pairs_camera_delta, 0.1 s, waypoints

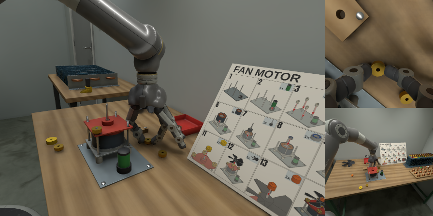R -45 93 591, -1 95 33, 99 6 -13, 18, tips 0 -23 175, 30 105 172, 0 18 178, -30 109 169. Camera 1111, 5 -94 -33

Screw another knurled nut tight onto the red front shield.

position x=+0 y=-1 z=+1 rotation rx=+0.0 ry=+0.0 rz=-0.1 grip=-14 thumb thumb_x=+0 thumb_y=+8 thumb_z=-3 index index_x=+0 index_y=+3 index_z=-2 middle middle_x=+0 middle_y=-14 middle_z=-6 ring ring_x=+0 ring_y=-8 ring_z=+5
